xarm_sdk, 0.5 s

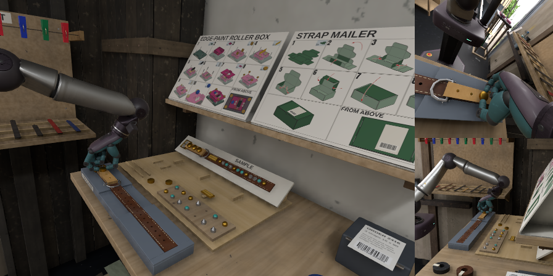R 484 131 34, 0 0 -100, -93 36 0, 8, tips 17 30 106, 18 63 107, 7 43 70, -9 41 62, -21 39 56. Base. Camera 207 -605 402, 69 66 -30, 71 -70 8
arm.set_servo_cartesian([483.9, 131.2, 34.2, 180.0, -0.1, -111.3])
arm.set_gripper_position(75)
arm.move_thumb(17.1, 29.7, 105.7)
arm.move_index(17.9, 62.9, 107.2)
arm.move_middle(6.7, 43.4, 70.2)
arm.move_ring(-9.5, 40.5, 62.4)
arm.move_little(-20.7, 39.0, 56.2)
base.move(0.0, 0.0, 0.0)

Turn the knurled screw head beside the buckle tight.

arm.set_servo_cartesian([486.6, 129.1, 34.7, 179.8, -0.1, -180.4])
arm.set_gripper_position(0)
arm.move_thumb(18.7, 37.6, 102.5)
arm.move_index(19.3, 55.2, 103.6)
arm.move_middle(6.7, 43.4, 65.1)
arm.move_ring(-10.0, 41.0, 58.2)
arm.move_little(-20.5, 39.6, 52.9)
